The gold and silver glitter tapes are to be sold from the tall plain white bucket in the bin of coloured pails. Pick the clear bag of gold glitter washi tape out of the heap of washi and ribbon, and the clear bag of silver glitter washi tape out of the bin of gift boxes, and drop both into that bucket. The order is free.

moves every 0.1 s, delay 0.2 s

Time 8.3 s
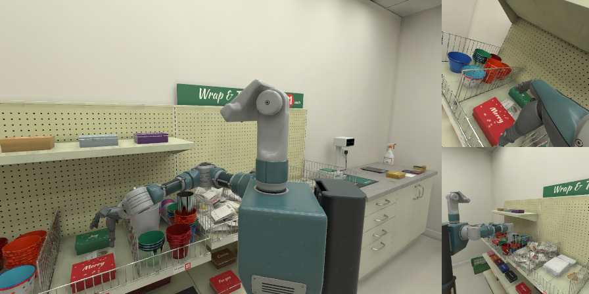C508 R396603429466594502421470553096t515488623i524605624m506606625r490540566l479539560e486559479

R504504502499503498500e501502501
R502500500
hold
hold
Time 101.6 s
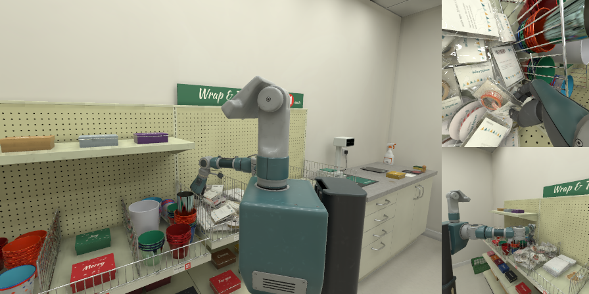C508 R472614554503578562445553436003t515539624i524558625m506556624r490541562l478540556e550555498

hold
hold
hold
hold
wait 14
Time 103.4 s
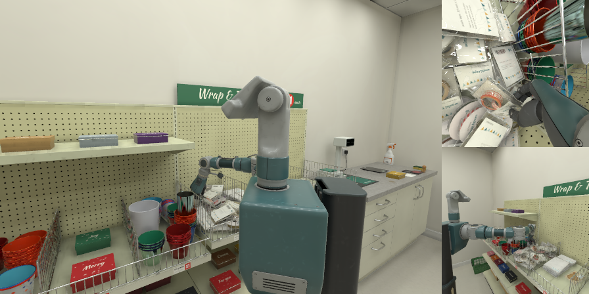C508 R472614554503578562445553436003t515539624i524558625m506556624r490541562l478540556e550555498

hold
hold
hold
hold
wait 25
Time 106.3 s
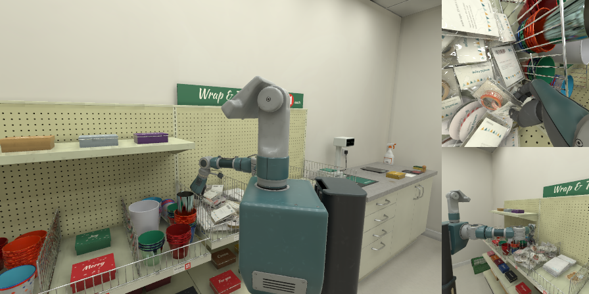C508 R472614554503578562445553436003t515539624i524558625m506556624r490541562l478540556e550555498

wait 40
R502498500497500502500
R502496502494500503500
R502495503492500504500
R502496502492500504500
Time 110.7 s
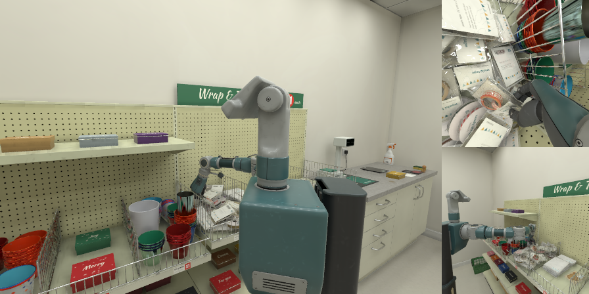C508 R472614554502580560444551434003t515539624i524558625m506556624r490541562l478540556e550555498

R502496502492500504500
R502496502491501504500
R501496503490501505500
R501496503490501505500
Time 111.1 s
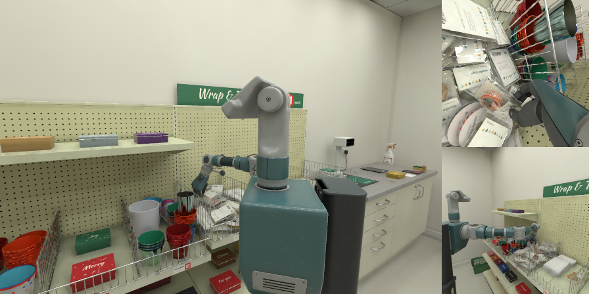C508 R472613555497586550442540429003t515539624i524558625m506556624r490541562l478540556e548554498

R502497503491501505500
R502498502491501504500
R502498502491501504500
R501498501492501504500
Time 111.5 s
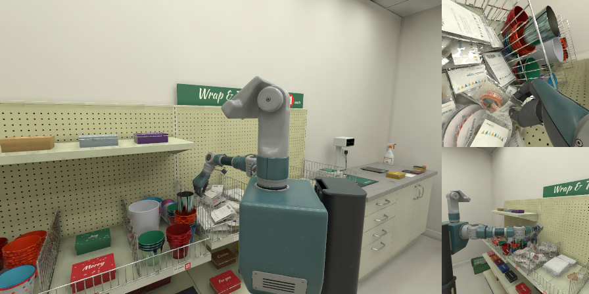C508 R472612557492592538438525426003t515539624i524558625m506556624r490541562l478540556e544555498

hold
R501499499498500501500
hold
hold
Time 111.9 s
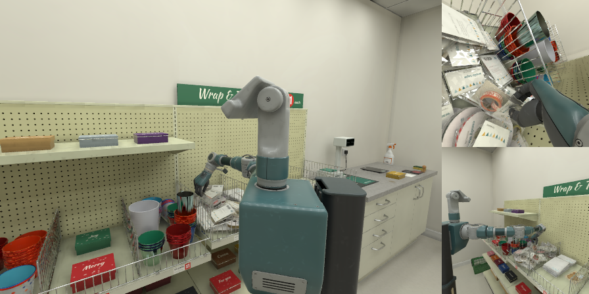C508 R472612558489595529437516424003t515539624i524558625m506556624r490541562l478540556e539555498

R501499497
hold
hold
hold
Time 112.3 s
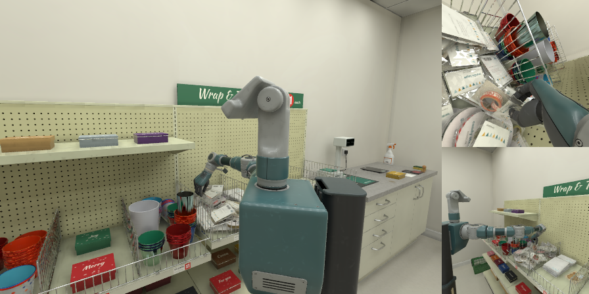C508 R472612558488595529437515424003t515539624i524558625m506556624r490541562l478540556e538555498

hold
hold
hold
hold
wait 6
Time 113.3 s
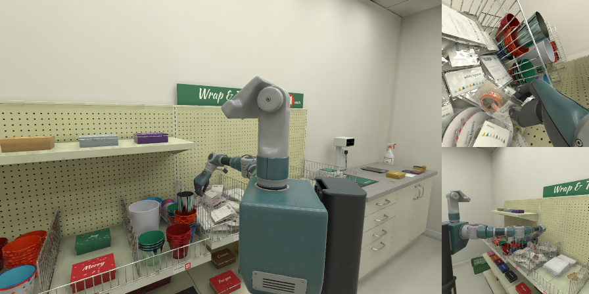C508 R472612558489595529437515424003t515539624i524558625m506556624r490541562l478540556e538555498

hold
hold
hold
hold
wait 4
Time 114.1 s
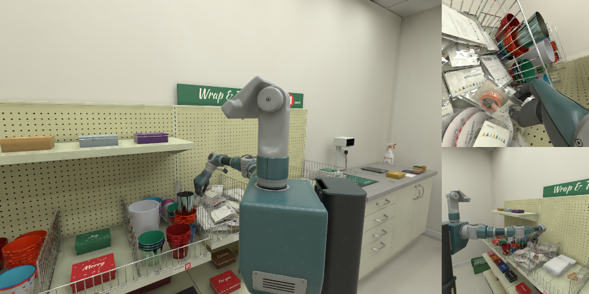C508 R472612558489595529437515424003t515539624i524558625m506556624r490541562l478540556e538555498

hold
hold
hold
hold
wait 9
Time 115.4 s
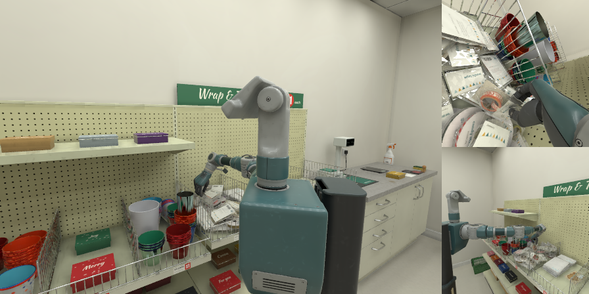C508 R472612558489595529437515424003t515539624i524558625m506556624r490541562l478540556e538555498

hold
hold
hold
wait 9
R504498497499500500500
